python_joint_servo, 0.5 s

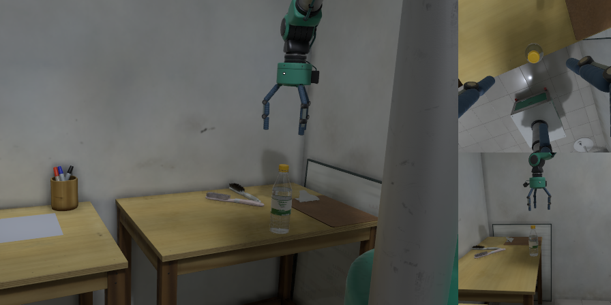R joints 20 30 14 77 0 59 140, 803 -280 327, 0 0 -100, 33 -94 0, 128. Torso joints 143. Camera -220 463 485, 87 -46 -18, -46 -89 5
arm.servo_j([0.348, 0.521, 0.253, 1.336, 0.001, 1.030, 2.452])
arm.gripper.move(0.128)
torso.move(0.143)

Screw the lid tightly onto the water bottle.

finish()
